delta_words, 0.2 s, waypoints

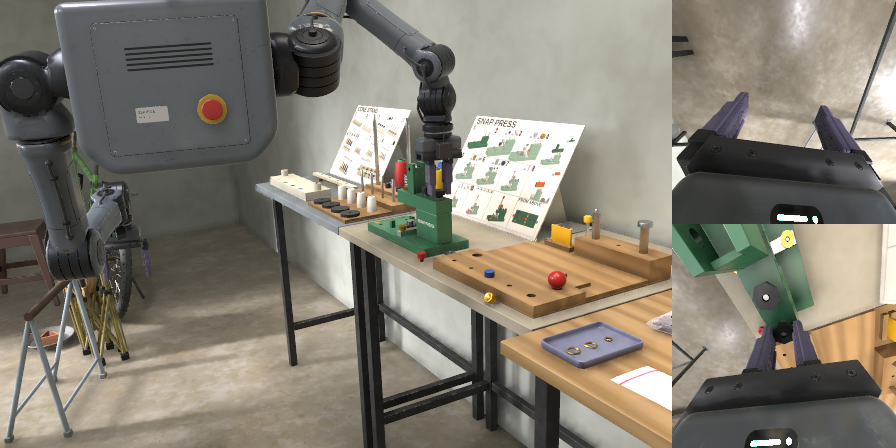R 219 318 1405, -1 100 0, 98 1 21, 27. L -583 508 1515, 0 100 0, -98 0 -19, 94. Base. Camera 1268, -2 26 96, 100 7 0

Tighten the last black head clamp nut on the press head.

R near 3 cw 26 tipright 1 close 27 L near 1 B500500500
